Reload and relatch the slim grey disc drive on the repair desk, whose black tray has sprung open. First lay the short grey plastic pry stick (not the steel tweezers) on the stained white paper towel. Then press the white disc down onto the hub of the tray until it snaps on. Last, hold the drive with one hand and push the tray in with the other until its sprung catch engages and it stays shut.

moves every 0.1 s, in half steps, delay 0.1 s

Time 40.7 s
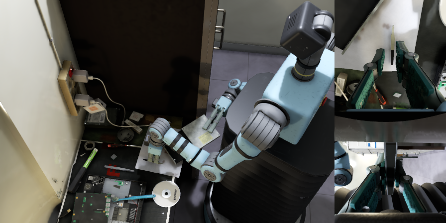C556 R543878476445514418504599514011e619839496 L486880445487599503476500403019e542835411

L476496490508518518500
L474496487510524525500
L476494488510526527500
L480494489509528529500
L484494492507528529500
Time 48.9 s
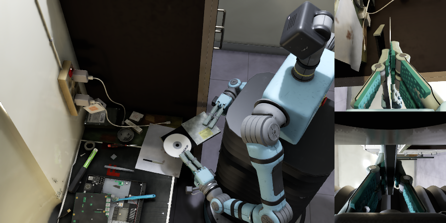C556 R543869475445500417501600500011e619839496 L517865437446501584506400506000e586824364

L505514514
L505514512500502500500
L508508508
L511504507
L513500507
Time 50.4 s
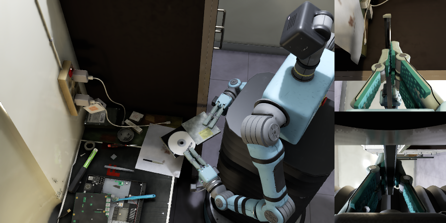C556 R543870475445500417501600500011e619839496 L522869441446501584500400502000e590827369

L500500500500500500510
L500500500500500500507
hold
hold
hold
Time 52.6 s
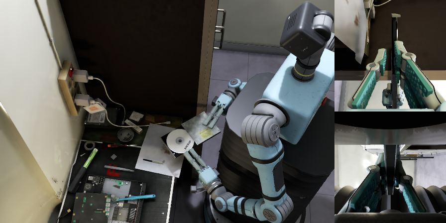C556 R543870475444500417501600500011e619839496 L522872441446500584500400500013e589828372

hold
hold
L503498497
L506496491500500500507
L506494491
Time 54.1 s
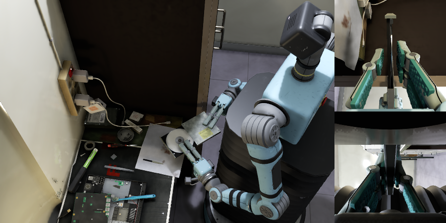C556 R543870475444500417501600500011e619839496 L517870450446500584500400500022e587831376

hold
hold
hold
hold
L500500500500500500478
hold
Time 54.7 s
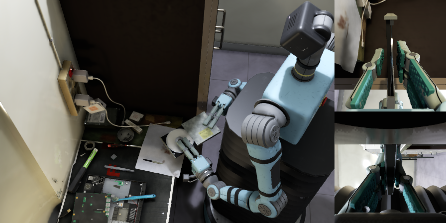C556 R543870475445500417501600500011e619839496 L515870452446501584500400501022e586832378

hold
hold
hold
hold
hold
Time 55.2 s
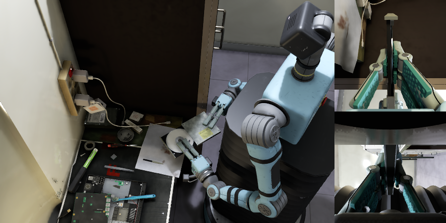C556 R543870475445500417501600500011e619839496 L515870452446501584500400501005e586832378

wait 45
L500500500500500500516
hold
hold
hold
hold
hold
hold
hold
L511498482
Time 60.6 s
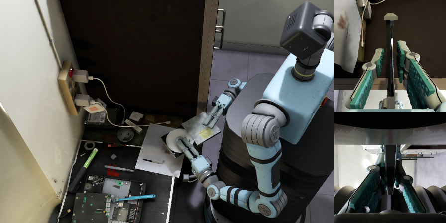C556 R543870475445500417501600500011e619839496 L515870452446501584500400501022e586832378

L524498463
L538500441
L541500430500500500495
L512500427495506497500
L476500434489514495488
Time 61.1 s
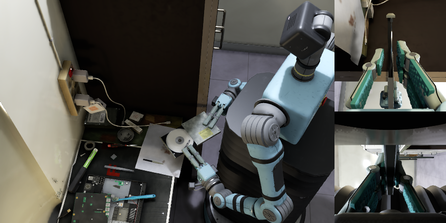C556 R543870475445500417501600499011e619839496 L521870443447501584499400501022e589827370

L443500440483522494500
L424500442482524491491
L418498448482524491500
L422498466484522492500
L429500503487514495500
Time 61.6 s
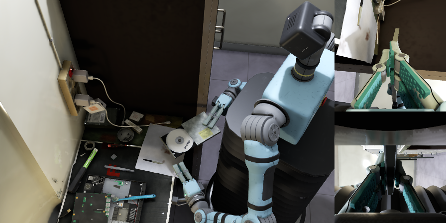C556 R542870475444500417501600500011e619839496 L509870426464516592494401515000e569818354

L440502541492504498500
L448502567
L454502577
L475500568
L492500556
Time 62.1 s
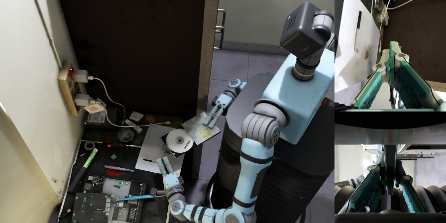C556 R543870475444500417501600500011e619839496 L494870435471522593493403521000e557824362

L502500532
R502498500
hold
hold
L515500508
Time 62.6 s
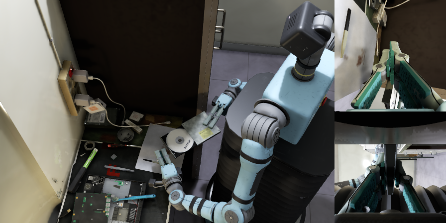C556 R543869476445500417501600500011e619839496 L493870443470523593493403522000e557827367

L529500518
L543500525
L550500529
L556498533
L557498535
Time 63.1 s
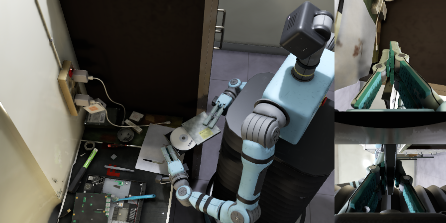C556 R543869476445500417501600499011e619839496 L501870447470523592493403522000e564829367

L557500535
L553500534
L541498525
L529498518
L518500511
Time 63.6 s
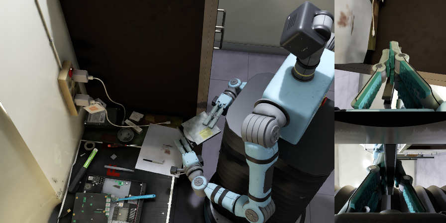C556 R543869476445500417500600499011e619839496 L514870456469523592493403522000e576831371

L516500510
L516500508
L516500508
hold
L507498504
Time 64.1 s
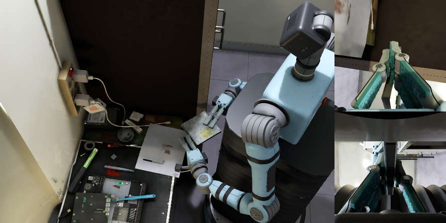C556 R543870476445500417500600499011e619839496 L518870458469523592493403522000e579831373

hold
hold
L496500493
L486500482500504498510
L486502476502510499507
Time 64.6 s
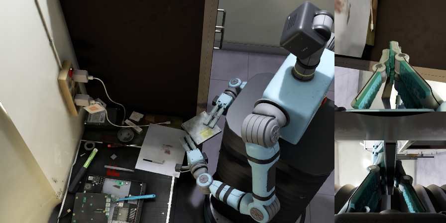C556 R543869476445500417500600499011e619839496 L518870458470523592493403522000e579831373

L489500477506514500510
L499500479508522500500
L509498480510528501510
L513498481512530501500
L515498481515532500507
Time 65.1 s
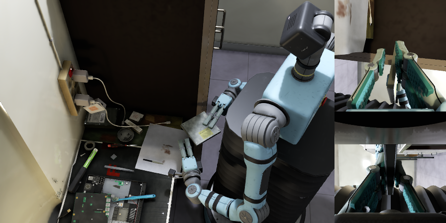C556 R543869475444500417500600499011e619839496 L517870452487517598496401517017e570830369

L515498481515532500500
L515498481513532499507
L515498481513532499500
L513498481512532501503
L512498485510528501500
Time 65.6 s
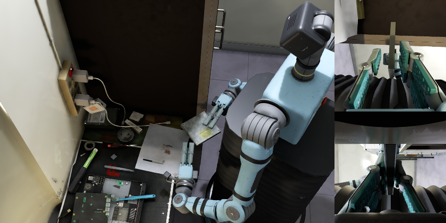C556 R543869475444500417500600500011e619839496 L521870446514505599499400505033e559831372

L509500488506522500500
L506500493502514499500
hold
hold
hold
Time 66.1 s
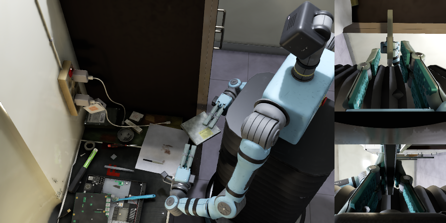C556 R543869476445500417500600499011e619839496 L522869444527500596499400501034e552832377

L502500500
R500498500e506512493 L502498500e504508491
Re511522490 Le508514484
Re511526490 L500500500e507518481
R500500500 L500500500e505514487
R500500500
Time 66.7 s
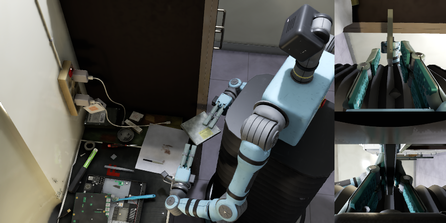C556 R543869476444500417501600500011e620843494 L522869444527501596499400501034e553834374

hold
hold
hold
hold
L504500516
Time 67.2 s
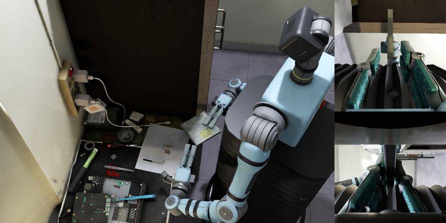C556 R543870476445500417500600499011e620844494 L522869444527501596499400501034e554835374

L509500531
L511500540501498502500
L511500540
L512500540
L512500536
